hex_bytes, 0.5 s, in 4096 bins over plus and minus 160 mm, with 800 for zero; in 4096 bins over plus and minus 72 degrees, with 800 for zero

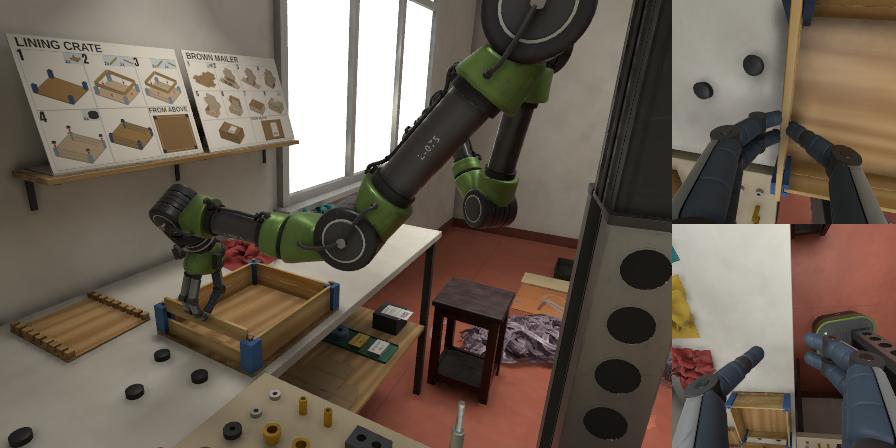R 239 264 1318, -7 100 4, 87 8 -49, 44, tips 0 -31 146, 12 30 146, -12 30 146. L -267 456 797, -7 99 -11, 52 13 84, 1, tips 0 10 144, 12 -9 146, -12 -8 146. Base. Camera 553, 1 31 95, 100 -2 0

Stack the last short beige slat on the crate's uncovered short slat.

800800800800800800A688008008008008008008008008007FB8288D57F88097FFFFF800800800800800800800800800800800800
